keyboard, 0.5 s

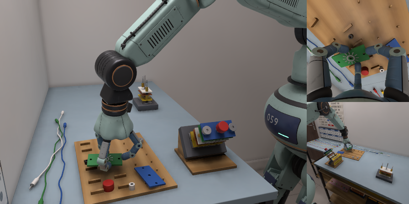R -104 367 620, -9 99 15, 69 17 -71, 45, tips 0 -32 136, 25 14 132, -27 16 133. Base. Camera 405, 0 32 95, 100 0 0

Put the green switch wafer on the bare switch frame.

> d17 r33 w116 k3 e19 j2 x15 thumb 0 -6 2 index 8 4 3 middle -8 4 4
